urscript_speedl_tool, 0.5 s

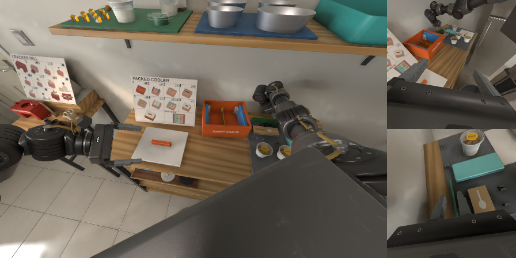R 528 607 581, 69 71 -14, -20 0 -98, 27. L -188 374 225, 87 43 24, 20 13 -97, 110. Base. Camera 700, 0 79 61, 100 0 0

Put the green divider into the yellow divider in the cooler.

speedl(in_tool([-0.015, 0.001, 0.073, 0.00, 0.00, 0.00]), a=5) # right
rq_move(193) # right
speedl(in_tool([0.000, 0.000, 0.000, 0.00, 0.00, 0.00]), a=5) # left
rq_move(0) # left
set_base([0.000, 0.000, 0.000])
